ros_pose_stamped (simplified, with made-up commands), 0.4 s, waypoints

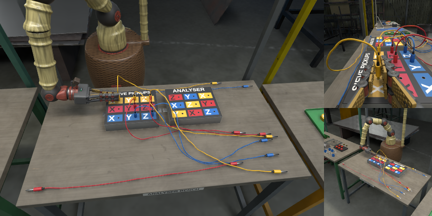R 439 21 91, -3 99 -16, 100 3 0, 13. Base. Camera 1169 145 809, -66 10 -75, 11 99 3
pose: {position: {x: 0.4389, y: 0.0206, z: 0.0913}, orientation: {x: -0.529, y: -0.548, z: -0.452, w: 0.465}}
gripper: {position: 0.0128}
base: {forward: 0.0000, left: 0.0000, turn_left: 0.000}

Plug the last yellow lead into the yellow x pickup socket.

pose: {position: {x: 0.4394, y: 0.0212, z: 0.0723}, orientation: {x: -0.540, y: -0.555, z: -0.442, w: 0.453}}
gripper: {position: 0.0000}
base: {forward: 0.0001, left: -0.0002, turn_left: 0.000}
